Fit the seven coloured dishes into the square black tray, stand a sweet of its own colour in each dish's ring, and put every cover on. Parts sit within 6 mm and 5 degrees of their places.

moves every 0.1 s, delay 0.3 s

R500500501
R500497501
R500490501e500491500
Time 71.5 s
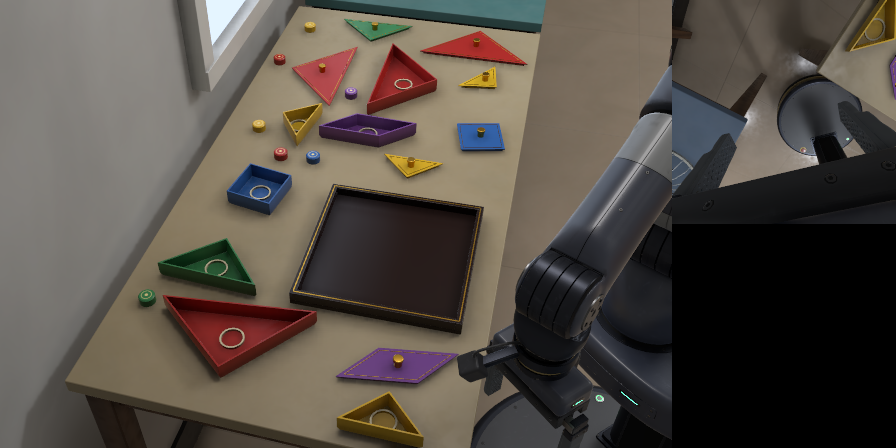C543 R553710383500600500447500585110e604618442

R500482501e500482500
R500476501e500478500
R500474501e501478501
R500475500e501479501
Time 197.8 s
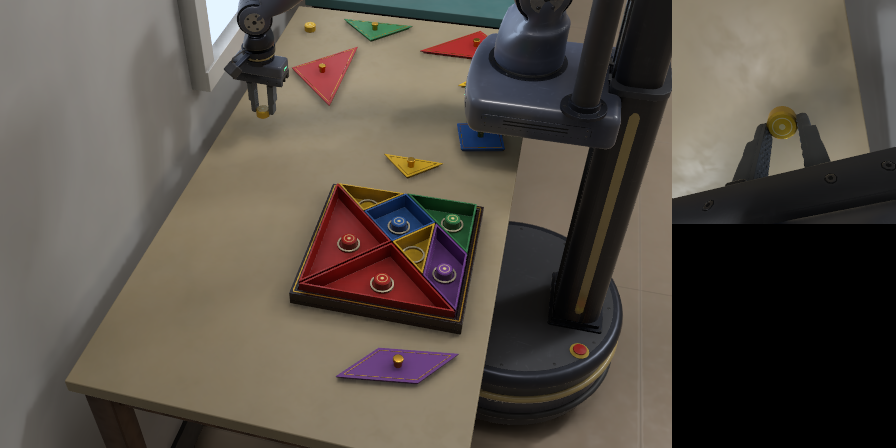C543 R457755610499600500405500531029e519638613

R535499459
R535500459499499499500
R535499459499499499500
R534499459
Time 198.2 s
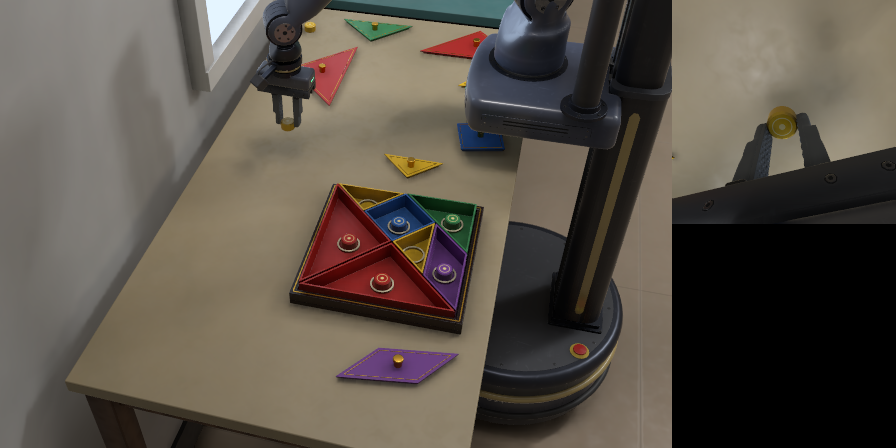C543 R472752592499600500405499530029e527629603

R534499459500499500500
R535499459
R535499460499499500500
R535501460499499500500
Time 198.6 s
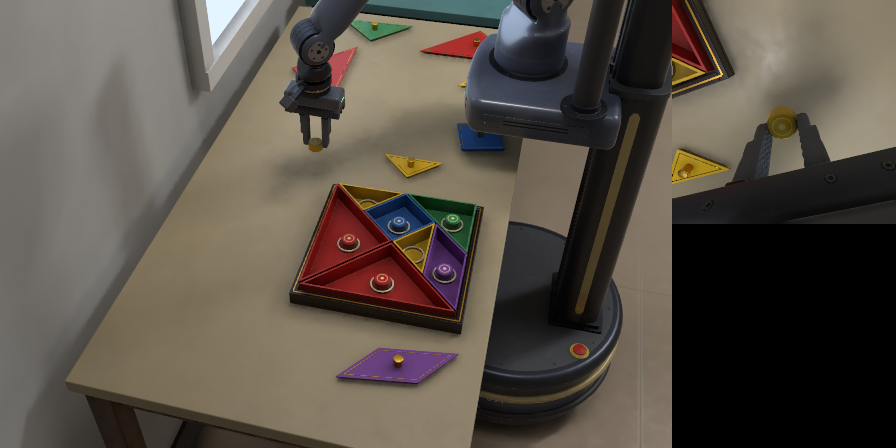C543 R487752574500600500404500529029e534625593

R533502461
R528505467500499500500
R522508475
R512506487
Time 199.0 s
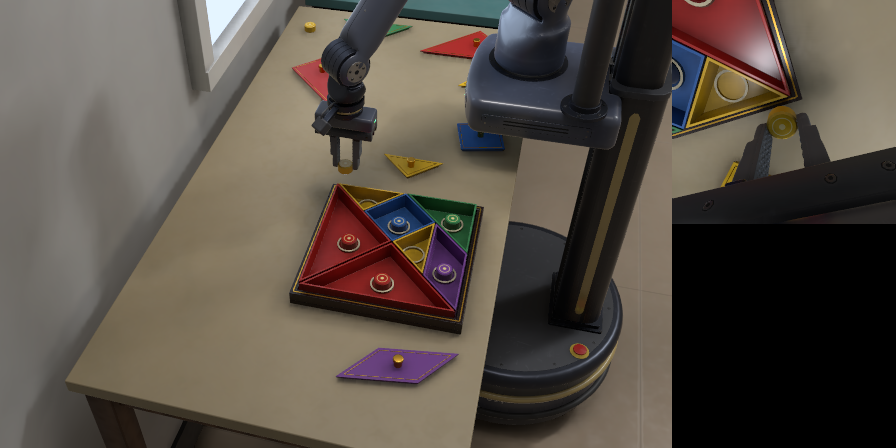C543 R502753556499600500404500527029e542623582

hold
hold
R500499501
hold
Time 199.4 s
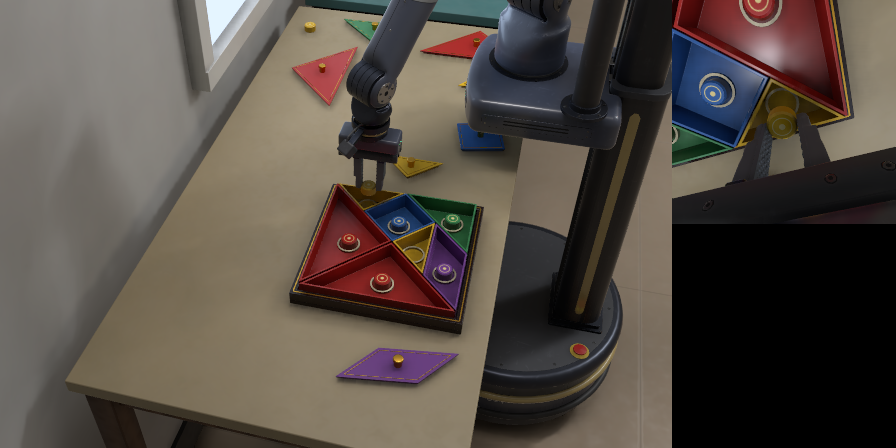C543 R512755545499600500404499526029e546624574

hold
hold
R500500501
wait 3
R500503501
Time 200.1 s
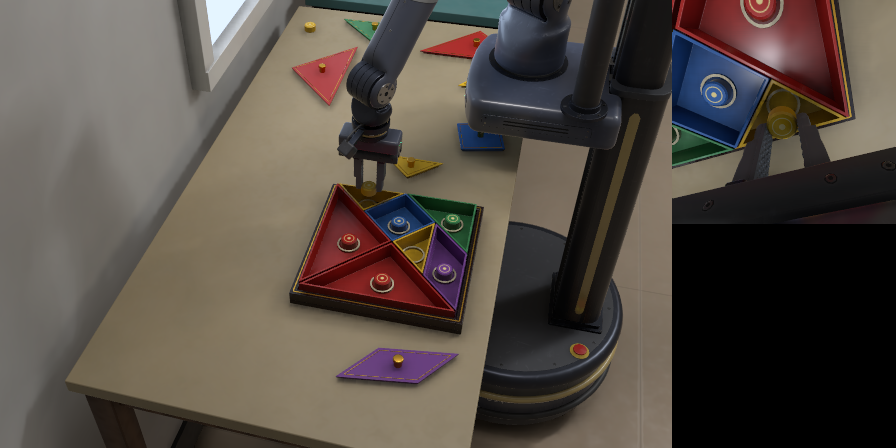C543 R511755545500600500404500526029e546624574

R500508501
R500513501
R500515500
R501515500499499500500
R501514501
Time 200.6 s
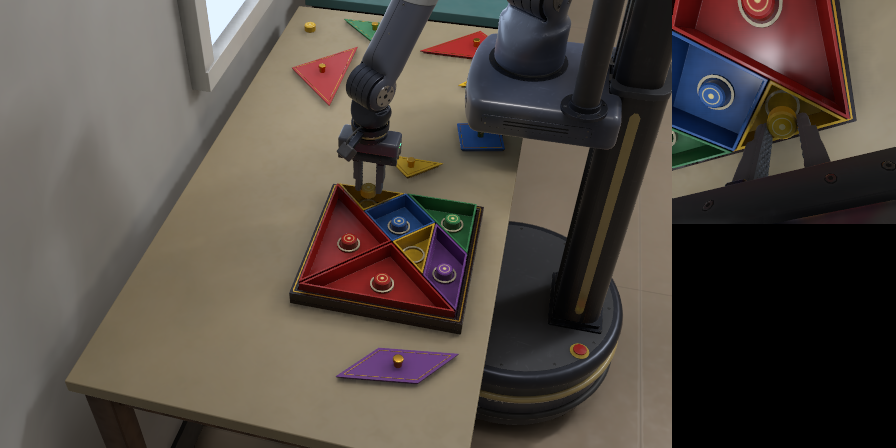C543 R511757545500600500404500526029e545626574

R501511501500500500500
R500507501
hold
hold
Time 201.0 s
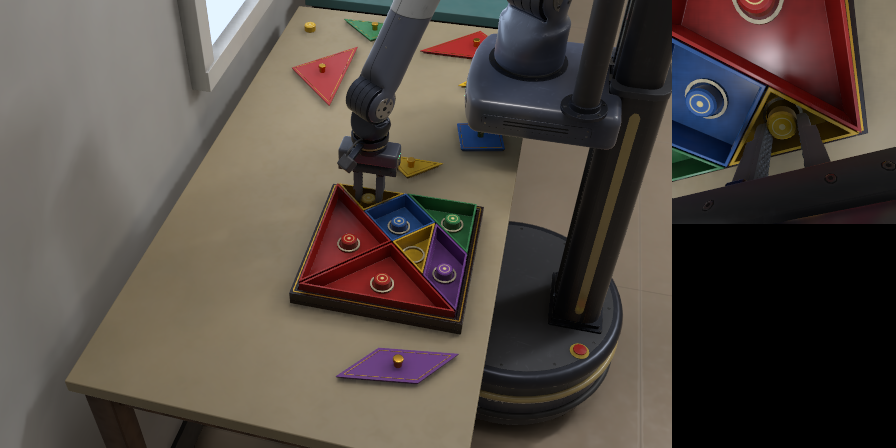C543 R511764545500600499403500526029e542630571

hold
R501500501500500500506
hold
hold
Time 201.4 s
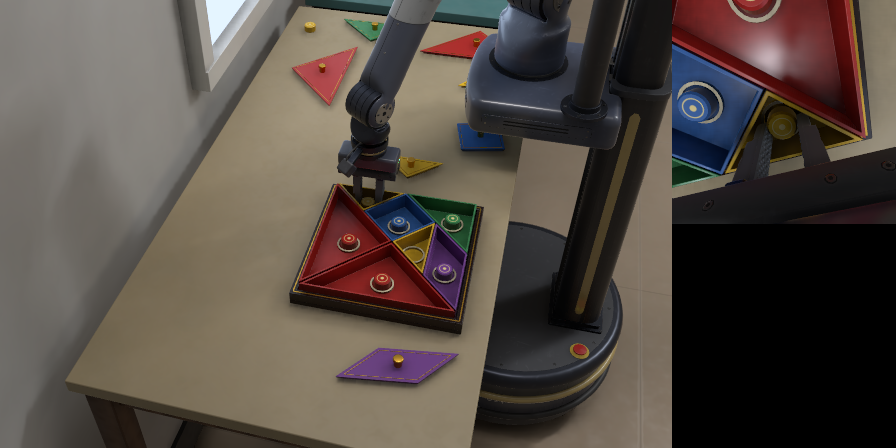C543 R511766545500600499403500526029e541631571

hold
R501492500
R500479500
R499472512500502500500
R496476531500507500500
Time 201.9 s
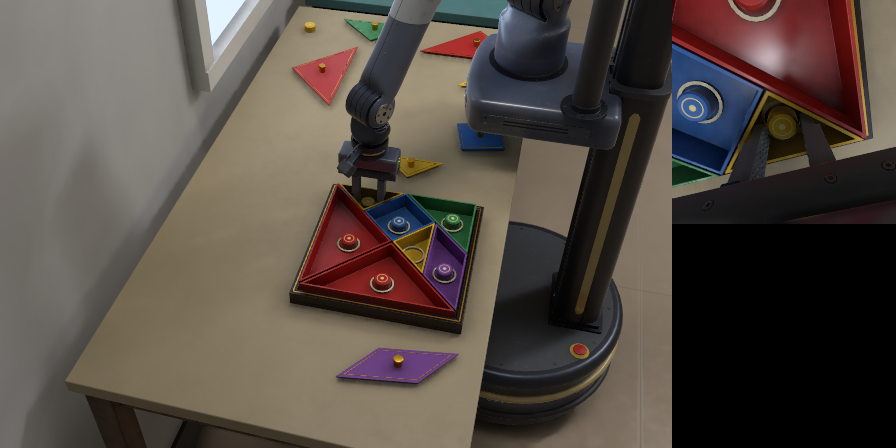C543 R511766545500600500403500526035e541632571

R493484546500511500511
R491492552500512500500
R491497554500512500500
R492499555500513500500
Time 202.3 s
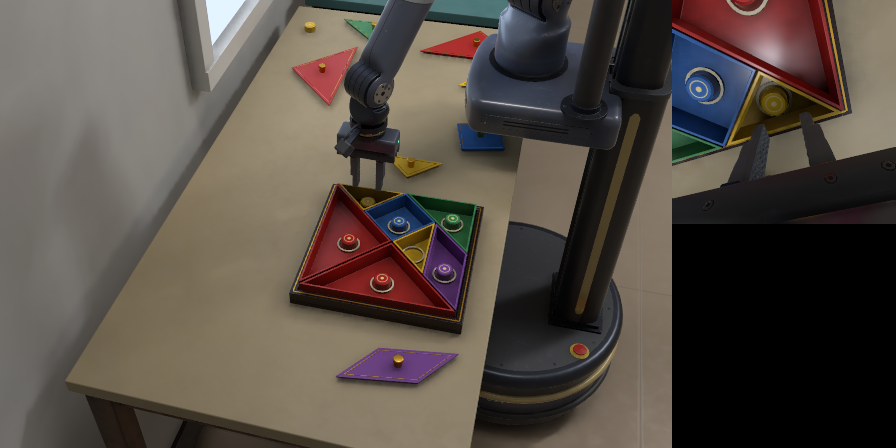C543 R510756551500600499405500530035e544624577

R492499555500513500500
R491500554501512500500
R491500554501512500500
R491499555501513501500
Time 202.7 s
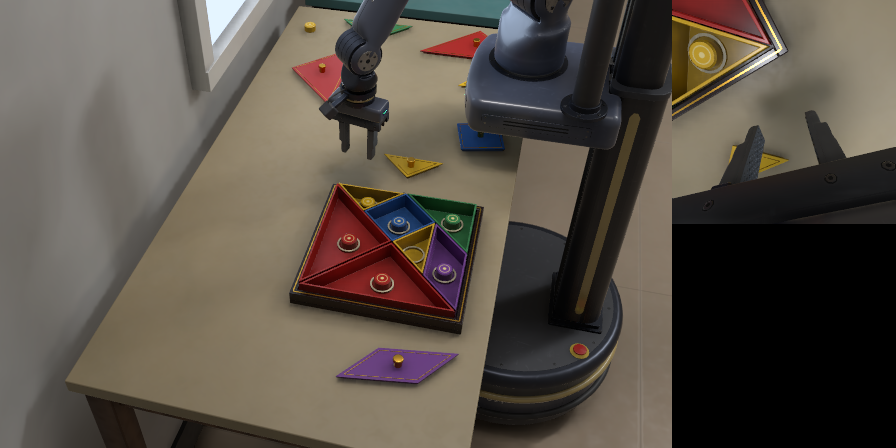C543 R506754574500600499412500548046e540620591

R492499555500513501500
R492499554500512500500
R491500555501512500500
R492500554501512500500
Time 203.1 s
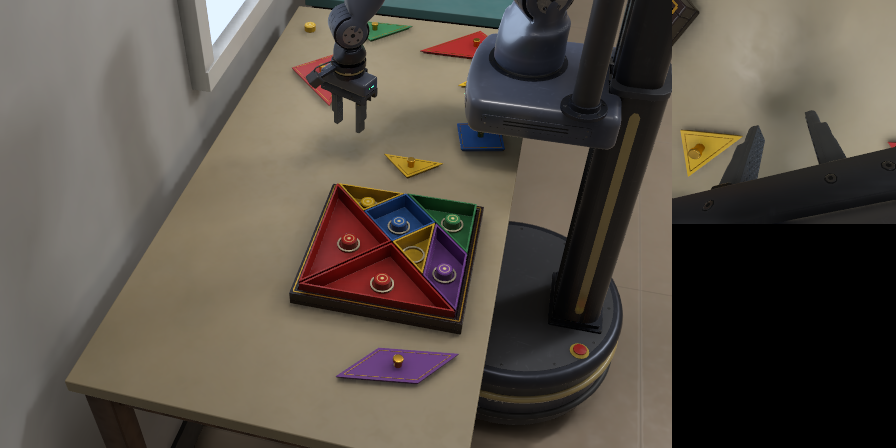C543 R501754597500600499423500563046e537619605

R492499554500513500500
R491499554500513500500
R491500554501512500500
R492500554501512500500
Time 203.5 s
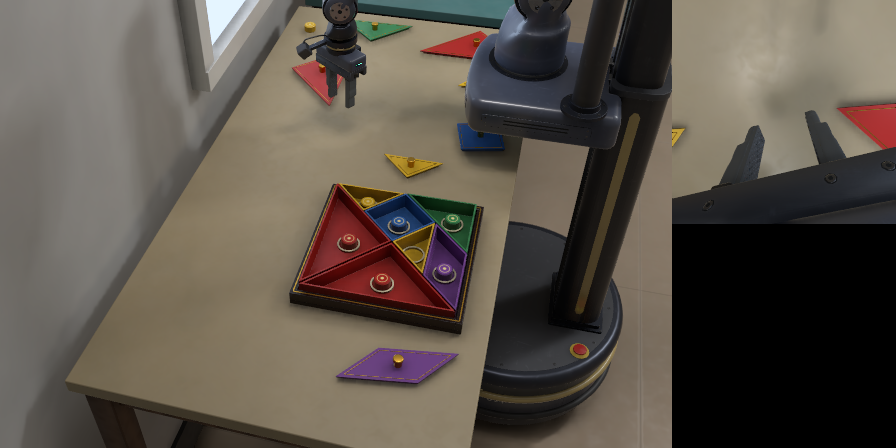C543 R497755621499600499436500576046e535620620

R492499554501513500500
R491499553501513500500
R491500553500512500500
R492500554500512500500
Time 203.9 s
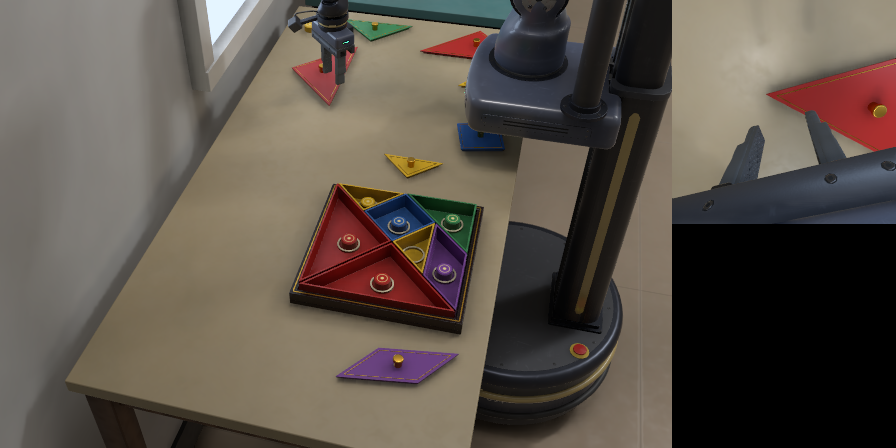C543 R493755644500600499451500587046e534622634

R492499554501512500500
R492499553501513500500
R492500554501513501500
R491500553500512501500
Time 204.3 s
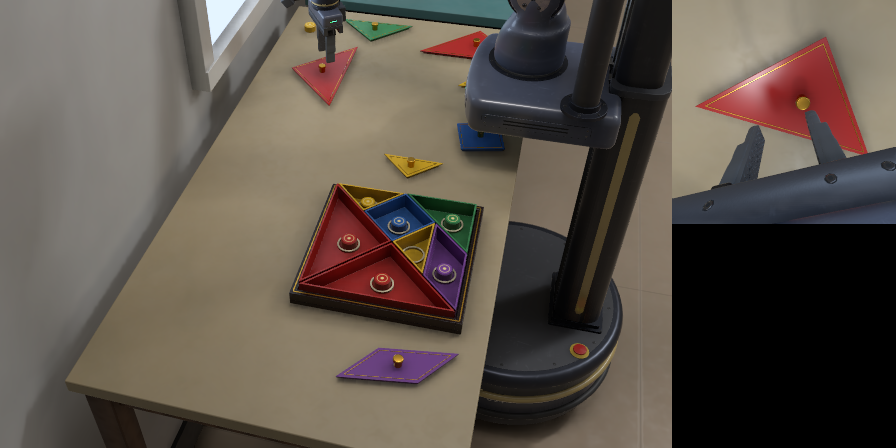C543 R488755668500600499469501595046e534628647

R491499554500513500500
R492499553501513500500
R492501554501512500500
R492504552500512500500
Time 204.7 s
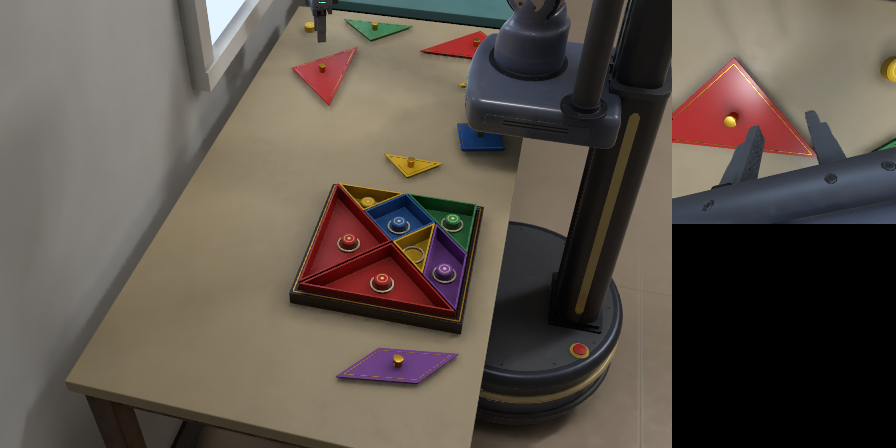C543 R484755691499600499487500599046e534635659

R493510546500511500500
R494516534501508501500
R497515520501505501500
R499507508
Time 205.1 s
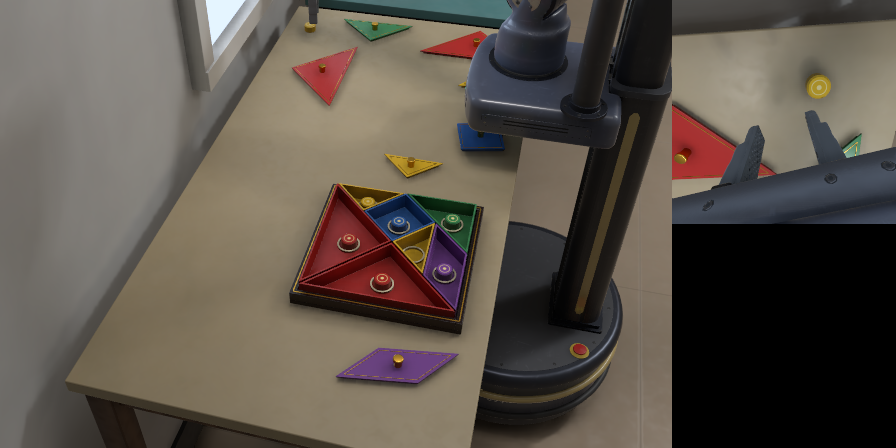C543 R480755714500600499506501600046e533648670

R500501501
hold
hold
hold
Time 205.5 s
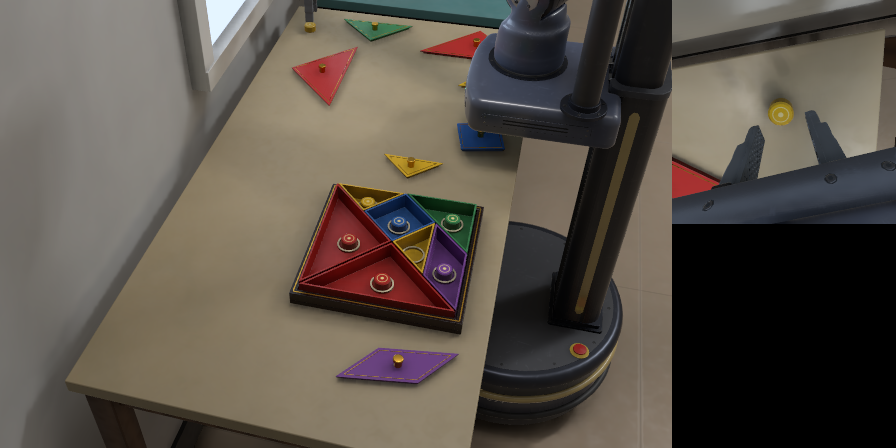C543 R478761725499600500515501599046e533659676

hold
R500499498
hold
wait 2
R501505499
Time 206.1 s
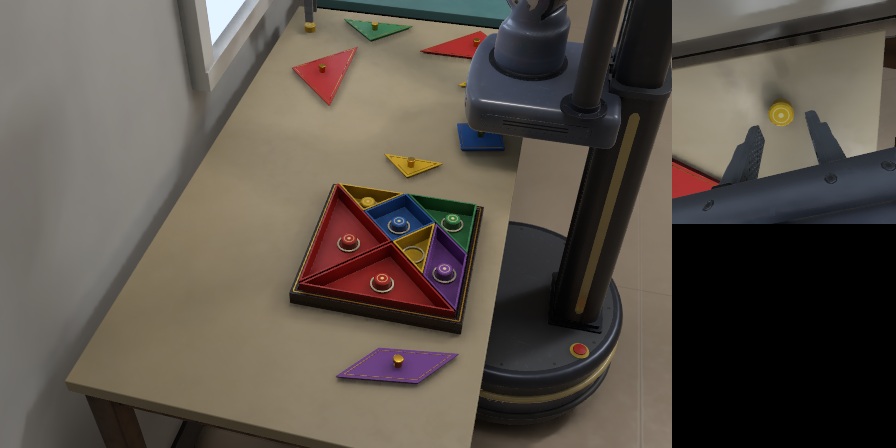C543 R478761724499600500515500599046e533659676

R501512499
R501515499
R501514499
R501510499
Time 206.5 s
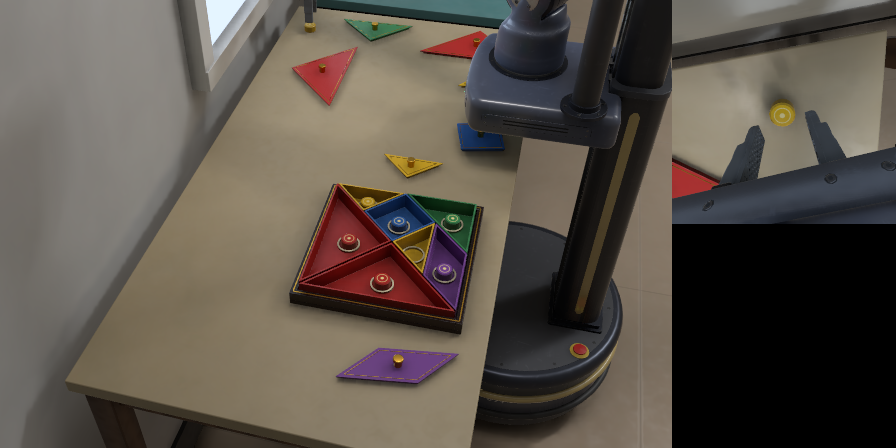C543 R478762724499600500515500599046e532659676

R501506499
hold
hold
R501499500500500500481
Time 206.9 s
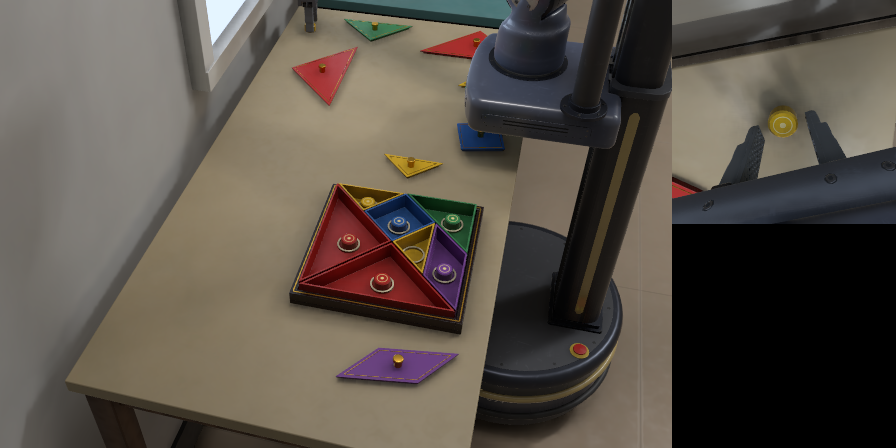C543 R478768724499600500515500599046e531663676

hold
hold
hold
hold
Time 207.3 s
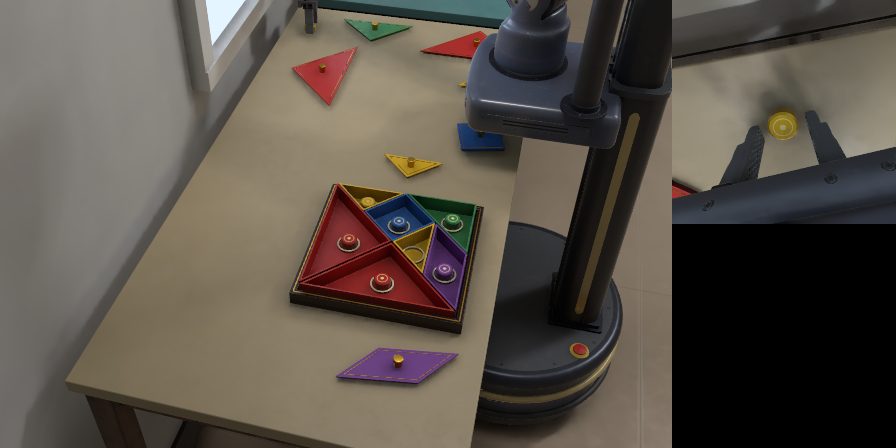C543 R478769724499600500515500599044e531664677

hold
R500493499
R501485498
R503471491
R505461482
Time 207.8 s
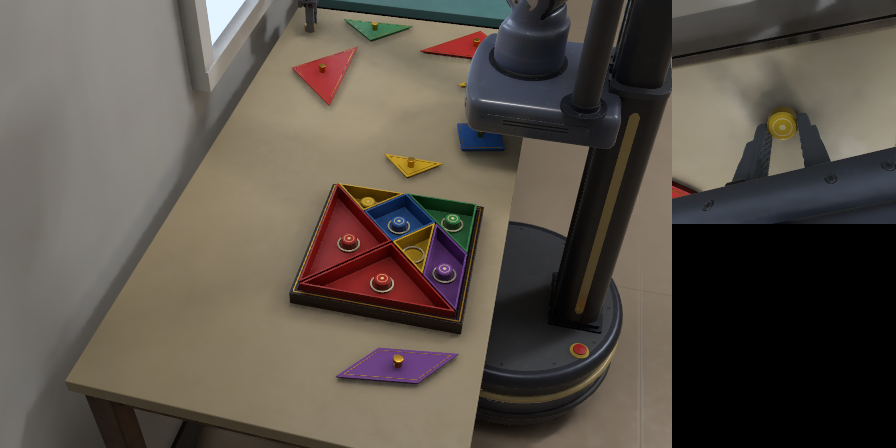C543 R478769724499600500515500599029e531664677

R508465468
R511477456
R513489449500501499500
R513495448
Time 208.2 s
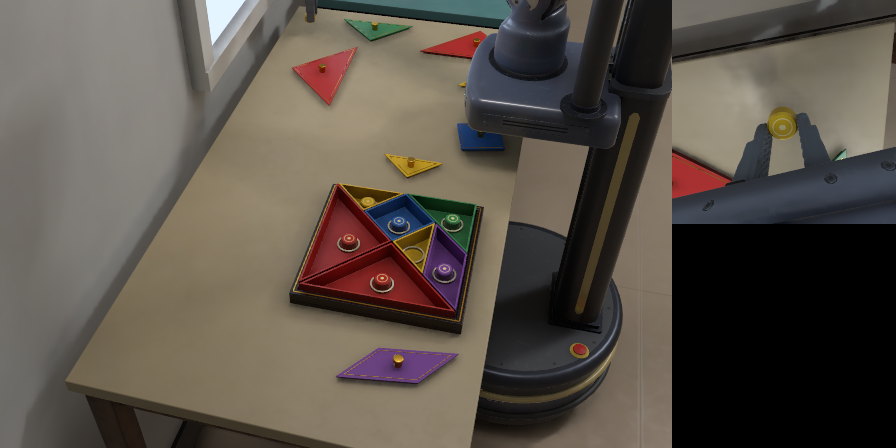C543 R479758720499600500514500599029e533653673

R513498448500501500500
R513499447
R513500447499501500500
R513499447
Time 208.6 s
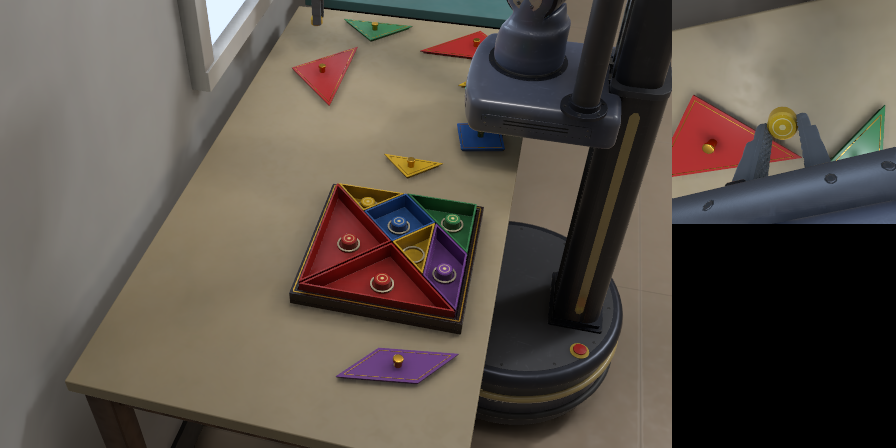C543 R484752700500600501515500599029e535637662

R513499448
R513499448500501500500
R514500448
R513500448
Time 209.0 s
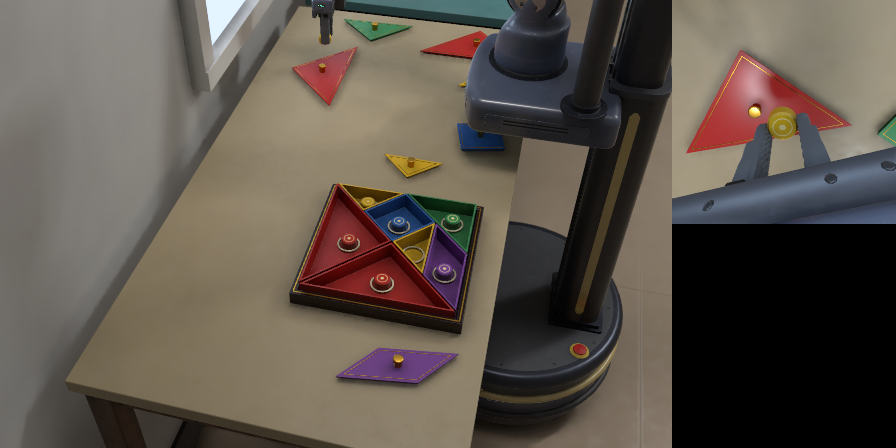C543 R490752677499600500517500599029e537627651

R513499448499501500500
R513499448
R513499448
R513500448500501500500
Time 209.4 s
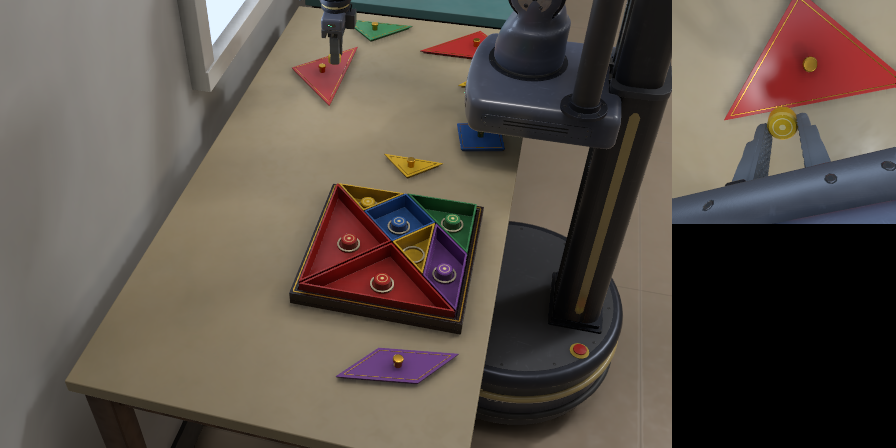C543 R495752654499600501518499598029e537621639

R513500448
R513499448499501500500
R513499449
R513500449
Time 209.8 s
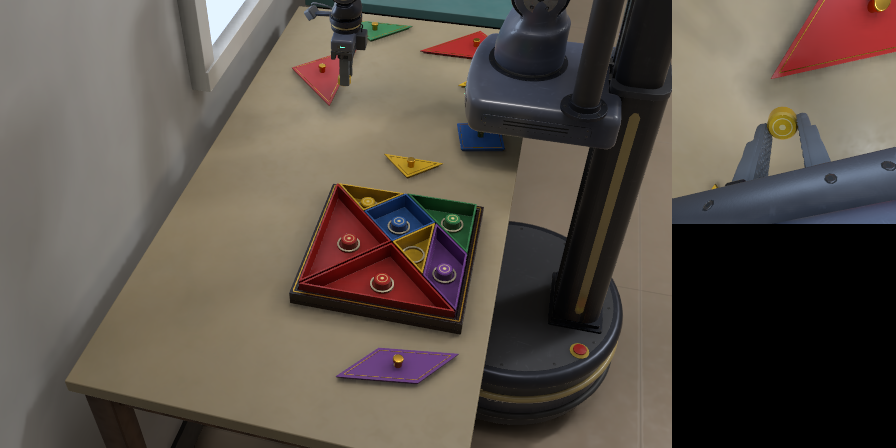C543 R501752631499600501519499598029e538617626

R513500449500501500500
R513499448
R512499448499501500500
R513499448
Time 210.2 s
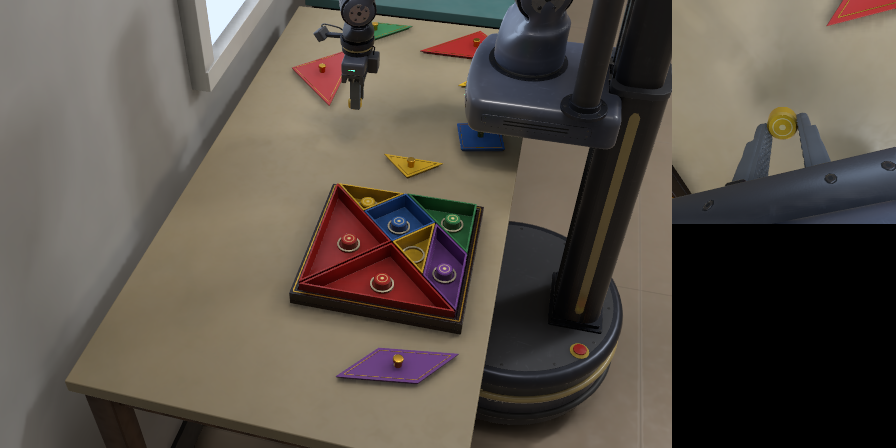C543 R507752609500600501520500598029e540615612

R513499448
R512499449499501500500
R512500449
R512500449
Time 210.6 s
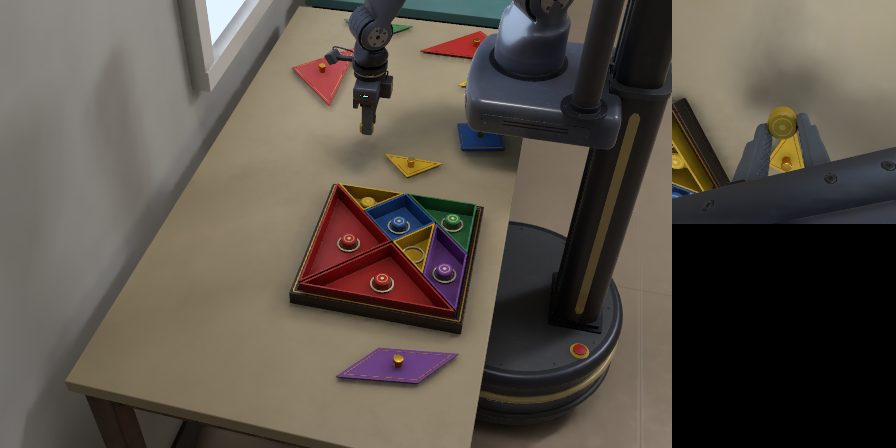C543 R513752586500600501522499598029e544615597

R512500448
R512499448499501500500
R512499449
R513499449500501500500
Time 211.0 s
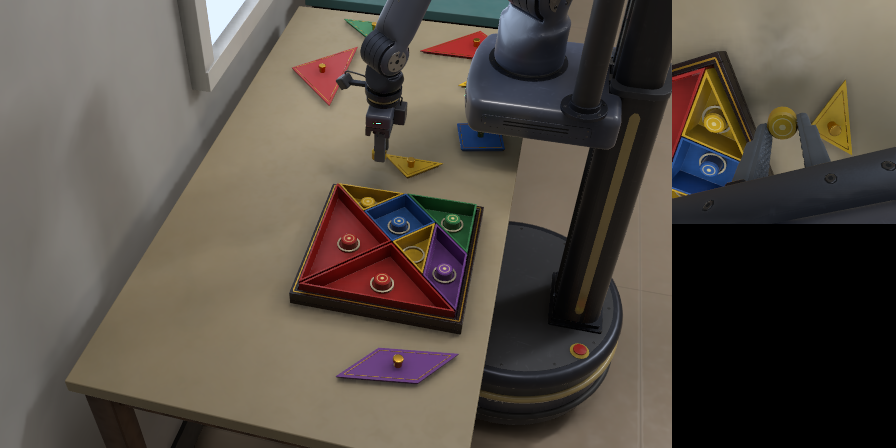C543 R518752564500600501523500597029e549617584

R512499449
R512500448499501500500
R512501449
R512502451
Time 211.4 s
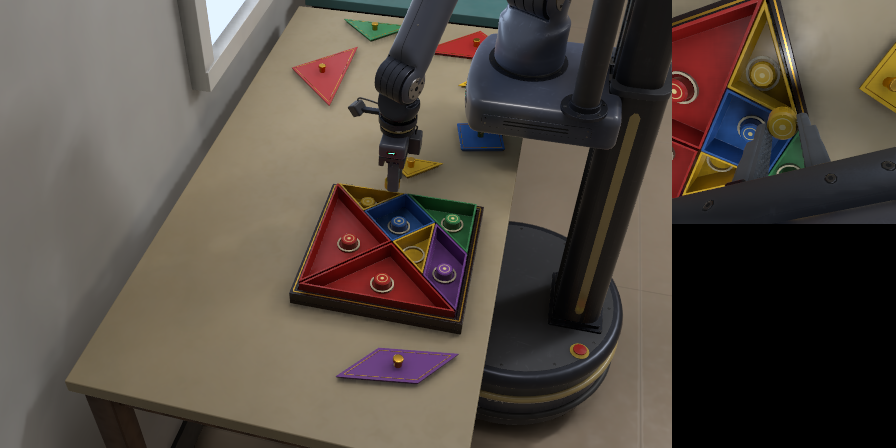C543 R524752541499600501524499597029e554620572

R511505459
R508508469499501500500
R504506483
hold
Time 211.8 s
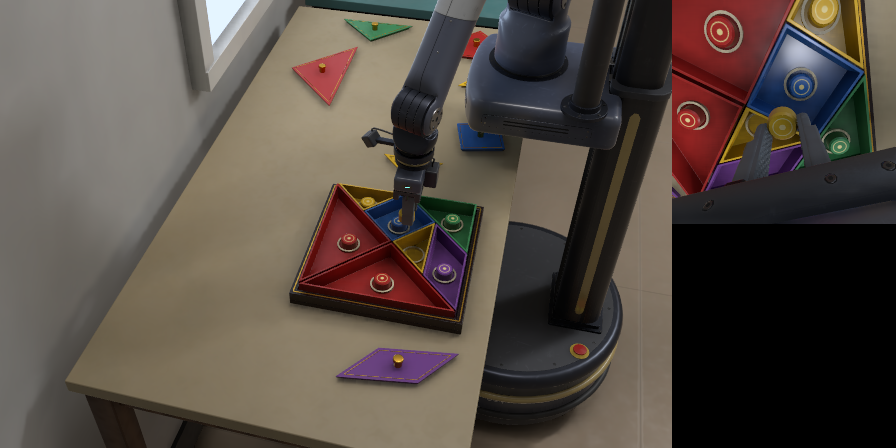C543 R530753518499600501525500597029e559626561

hold
hold
hold
hold
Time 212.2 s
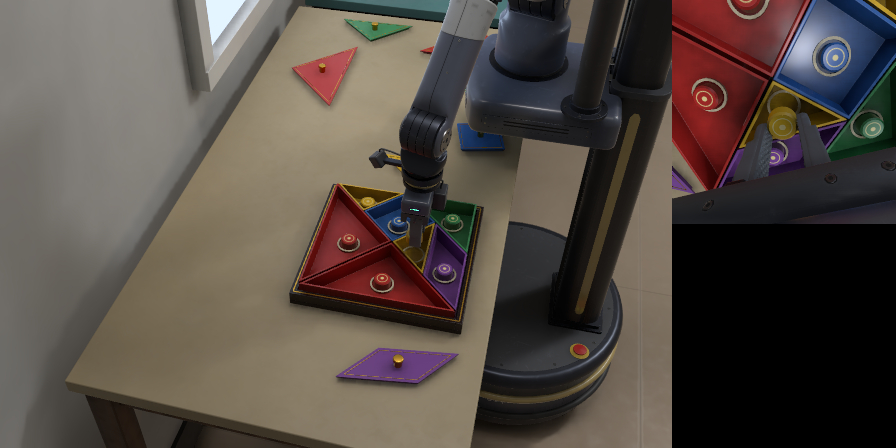C543 R532755510499600500526500597029e560630556

hold
R500500502
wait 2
R501499501
hold
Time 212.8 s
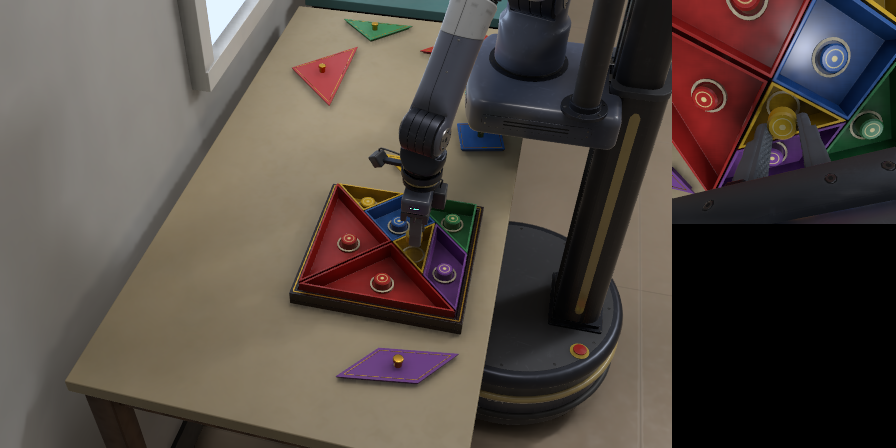C543 R532755510500600500526500597029e560630556

R500501501
R500506501
R500511501
R501514501
R501515500
R500515500
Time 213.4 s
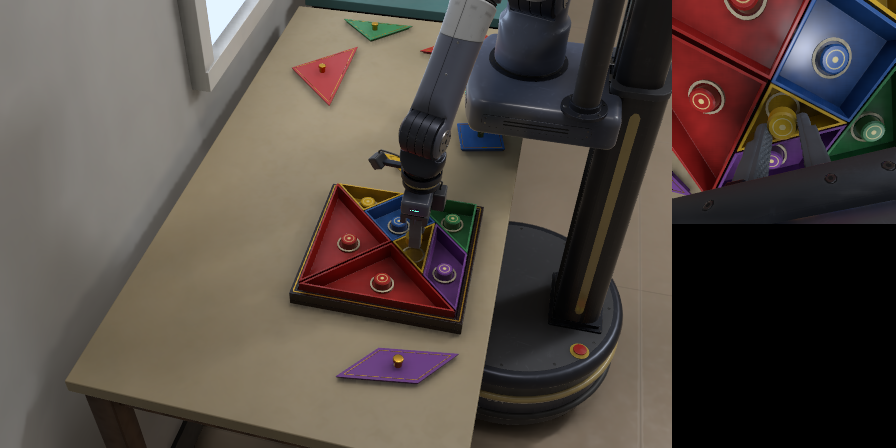C543 R532757510500600500526500597029e559631555

R500512501
R500508501
R500504501500500500500
hold
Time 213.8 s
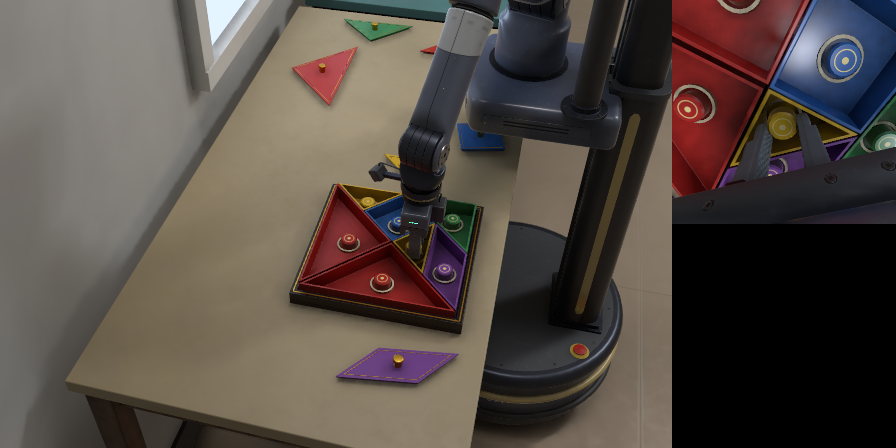C543 R532764510500600500526500597029e558635553

R501500501
hold
hold
R500500501500500500505
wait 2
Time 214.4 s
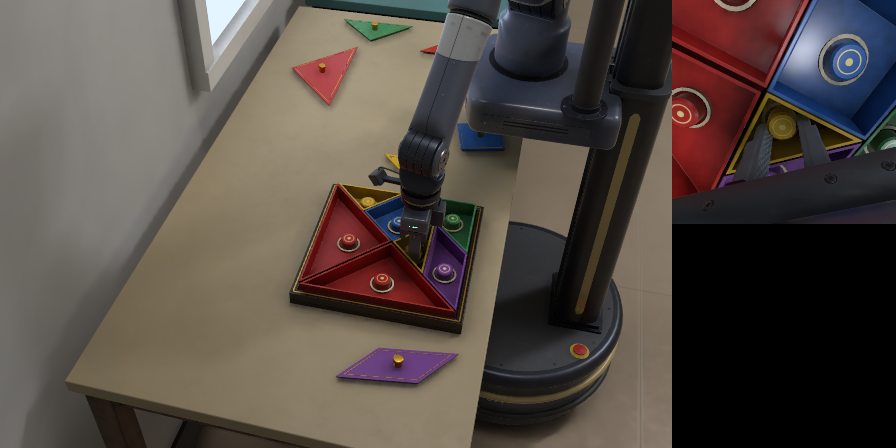C543 R532765510500600500526500597029e557637552

hold
R500492501
R500479501
R496473510
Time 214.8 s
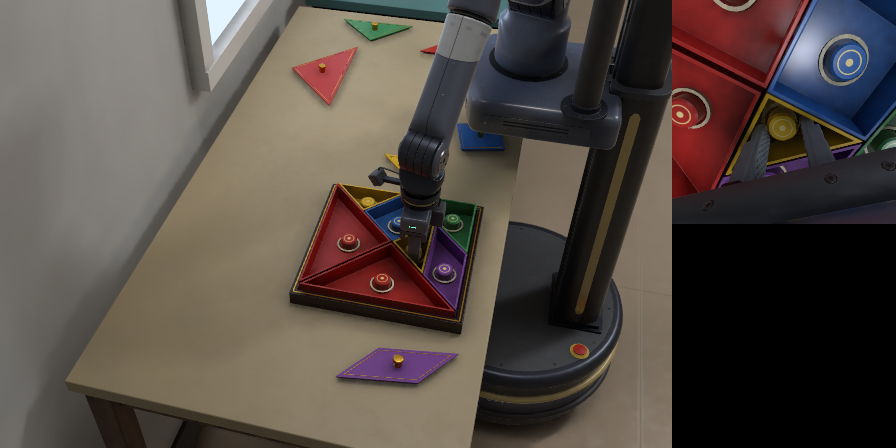C543 R532766510500600500526500597034e557637552

R487476528
R480484543500499500503
R478492549
R478497552
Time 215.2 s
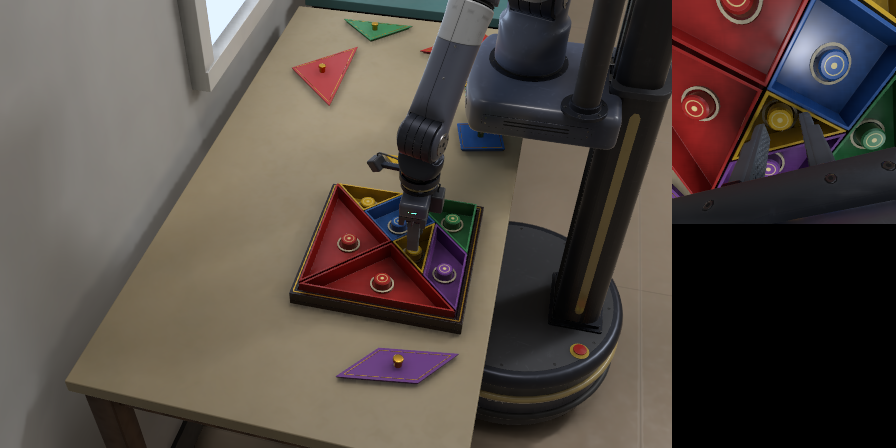C543 R531758513500600500526500597034e558632555

R479499552501499500500
R481500552
R483500553
R485499554500499500500
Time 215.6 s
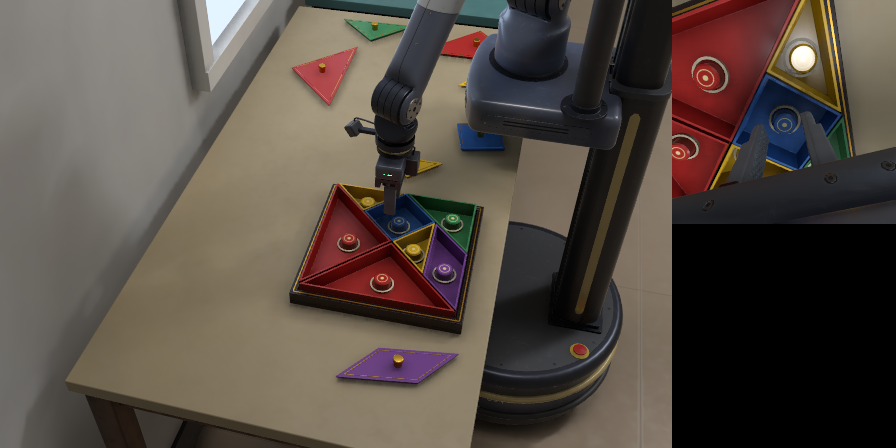C543 R520754534500600500525500597037e552625567

R487499555
R489500555
R491499554
R494499555501499500500
